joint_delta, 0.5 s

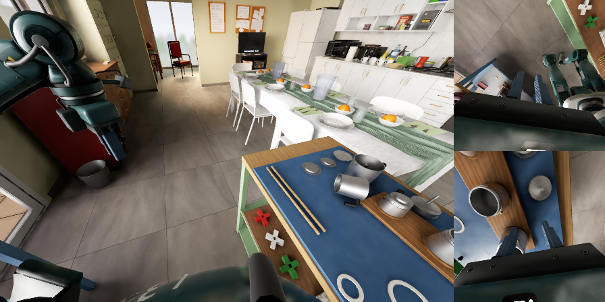R joints -25 123 -23 70 -36 63 -60, 355 -647 954, -1 3 -100, 44 -90 -3, 50. L joints 97 73 -66 121 -71 116 28, 334 320 1095, -1 1 -100, -41 -91 0, 23. Torso joints 374. Base. Head 11 39. Camera 114 16 1314, 77 15 -62, 19 -98 0

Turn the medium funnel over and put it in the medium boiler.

R181506747245559567460476 L500501500501500500500500 B500500500
